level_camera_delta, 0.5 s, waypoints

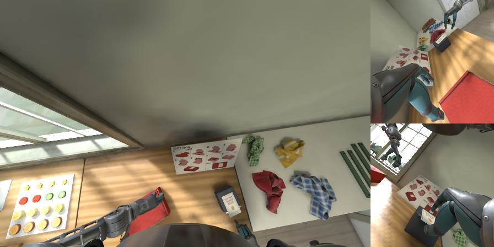R 292 856 -280, -27 74 62, -30 -67 67, 24, tips 15 19 124, 16 74 125, 6 43 75, -10 40 66. L -178 792 -142, -5 99 13, -95 -1 -31, 78, tips 15 0 125, 23 -93 126, 6 -93 125, -10 -40 66. Base. Head 0 69. Camera 965, 0 93 36, 100 0 0

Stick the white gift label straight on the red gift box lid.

R524511505513506507496t500502500i500498500m500500500r500500501 L500500500500500500501t500500500i500500500m500500500r500500500 B500500500 E500500
